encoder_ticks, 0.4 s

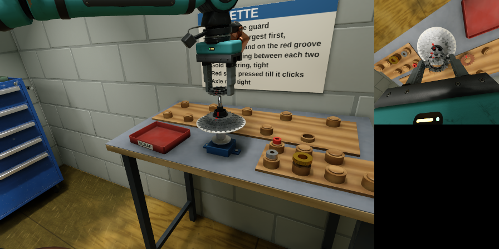R joints 0 9 84 0 87 -23, 750 0 191, 0 0 -100, -39 92 0, 61. Base. Camera 473 -503 351, 30 86 -41, 93 -37 -10
2048,2148,3004,2048,3036,1785,61,0,0,2048

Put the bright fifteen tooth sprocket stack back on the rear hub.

2048,2148,3058,2048,2982,1786,51,0,0,2048
